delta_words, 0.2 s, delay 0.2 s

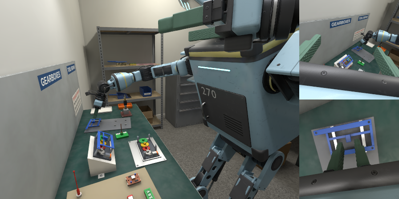R -374 391 904, -35 93 -6, -18 -1 98, 22. L 64 -39 305, -79 7 61, 61 6 79, 110. Base. Camera 460, -1 30 95, 100 2 0

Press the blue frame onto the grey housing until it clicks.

R left 2 down 13 near 2 cw 1 L right 0 B500500500
